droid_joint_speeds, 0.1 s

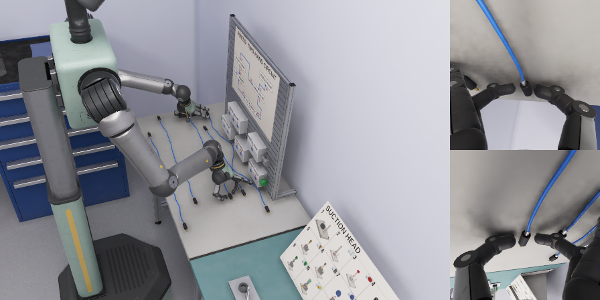R joints 21 18 -49 77 -16 -82 44, 528 -182 5, 24 -36 -90, 94 31 13, 26, tips 0 -23 129, 23 103 129, 0 21 131, -23 103 129. L joints 8 30 -23 79 -15 -69 21, 530 406 5, 24 37 -90, -94 31 -12, 26, tips 0 22 129, 23 -99 133, 0 -21 131, -23 -99 133. Torso joints 913. Base. Camera -18 -1386 1427, 29 69 -66, 93 -36 4

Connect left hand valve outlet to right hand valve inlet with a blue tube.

[0.00, 0.00, 0.00, 0.00, 0.00, 0.00, 0.00, 0.81, 0.000, 0.015, 0.000, 0.000, 0.000, 0.000, 0.000, -0.017, -0.002, 0.000, 0.000, 0.000, 0.00, 0.00, 0.00, 0.00, 0.00, 0.00, 0.00, 0.80, 0.000, -0.025, 0.004, 0.000, 0.000, 0.000, 0.000, 0.021, -0.001, 0.000, 0.000, 0.000, 0.000, 0.000, 0.000, 0.00]
